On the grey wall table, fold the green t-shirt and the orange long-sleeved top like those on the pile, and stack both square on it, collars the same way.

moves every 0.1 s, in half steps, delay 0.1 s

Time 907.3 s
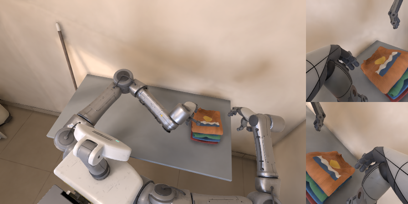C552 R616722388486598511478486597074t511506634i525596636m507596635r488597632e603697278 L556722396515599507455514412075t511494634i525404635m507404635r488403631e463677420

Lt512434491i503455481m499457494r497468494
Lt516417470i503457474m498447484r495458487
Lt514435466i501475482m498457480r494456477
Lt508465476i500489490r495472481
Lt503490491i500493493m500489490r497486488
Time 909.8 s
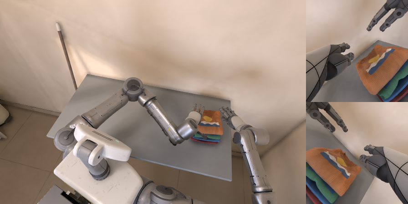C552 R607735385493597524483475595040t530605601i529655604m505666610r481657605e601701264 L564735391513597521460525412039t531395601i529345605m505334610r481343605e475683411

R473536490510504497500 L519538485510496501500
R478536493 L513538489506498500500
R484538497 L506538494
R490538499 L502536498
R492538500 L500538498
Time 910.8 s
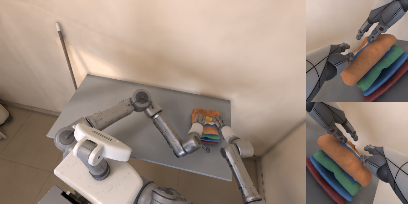C552 R601755384495595530485470594040t530605601i529655604m505666610r481657605e599710258 L570755388512595528462531413039t531395601i529345605m505334610r481343605e483694402

R498518500 L498520500
R498520498 L498520498
R498520498 L496520498
R498520500 L496520500
R496520500 L498520500
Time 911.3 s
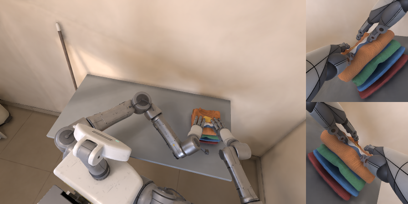C552 R601761384495595530485470594040t530605601i529655604m505666610r481657605e598714258 L570761388512595528462531413039t531395600i529345605m505334610r481343605e484698401

R496512500 L498512500t500501501
hold
hold
hold
Rt500498502 Lt500501502
hold
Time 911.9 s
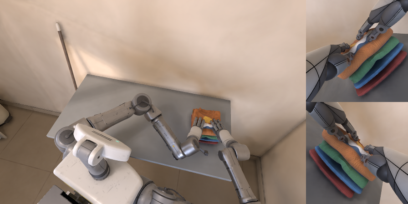C552 R601764384495595530485469594039t531605600i529655604m505666610r481657605e598716258 L570764388513595528462531413039t531395600i529345605m505334610r481343605e484700401

R498498502 L498500502
hold
R498500500 L496500502t499502503
hold
Lt500502502
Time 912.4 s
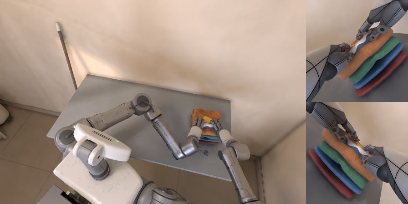C552 R601764384495595530485469594040t530605601i529655604m505666610r481657605e598716258 L570764388513595528462531413039t531395601i529345605m505334610r481343605e483700401

hold
L498500500
R498502500 L498502500
R498504500t499498502 L496504500
R496504500 Lt500501501
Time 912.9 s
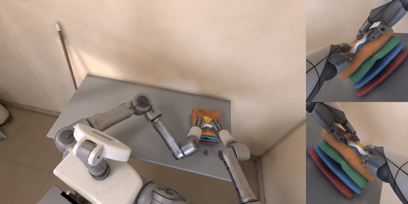C552 R601765384495595530485469594040t531605601i529655604m505666610r481657605e598716258 L570765388513595528462531413040t530396601i529345605m505334610r481343605e484700401

R496502500 L498502500
R496502500 L498502500
R498502500
R498504500 L496502500
Rt499498503 L498504500
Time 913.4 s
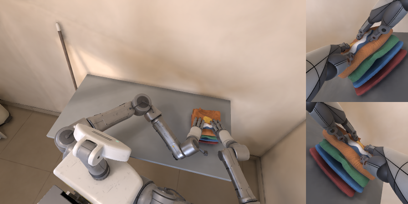C552 R601766384495595530485469594040t530605601i529655604m505666610r481657605e598717258 L570766388513595529462531413039t530395601i529345605m505334610r481343605e483701401

R496504500
L498502500
R498504500 L496502500
R498504500 L496504500
hold
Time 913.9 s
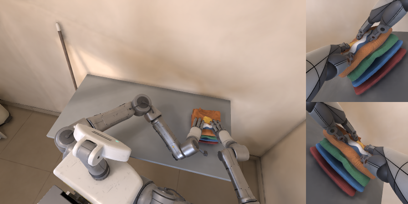C552 R601767384495595530485469594039t531605600i529655604m505666610r481657605e598717259 L570767388513595529462531413039t531395600i529345605m505334610r481343605e484702401

R498504500 L498502500t499502503
R498504500 L498502500
R496504500 L498504500
R496504500t499496504 L498504500t499503503
hold
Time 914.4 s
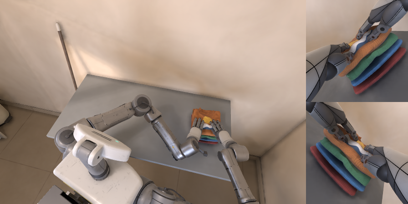C552 R601767384495595531485469594039t531606600i529655604m505666610r481657605e598718259 L570767388513595529462531413038t531394600i529345605m505334610r481343605e484702401

R498504498t499496505 Lt499504504
Lt499504505
Rt499496505 Lt499504505
Rt499495505
Rt499495506 Lt499504504
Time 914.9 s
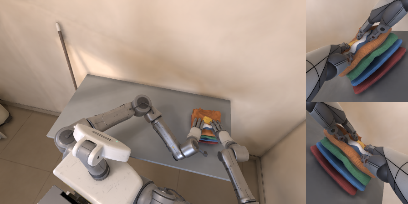C552 R601768384495595531485469594039t531606600i529655604m505666610r481657605e598718258 L570767388513595529462532413039t531395600i529345604m505334610r481343605e484702400

R496496500 L496496500
R496484500t499495506 L496484498
R496476500t499495505 L496474500
R496472500 L496472500
R496470500 L496472500t500501501
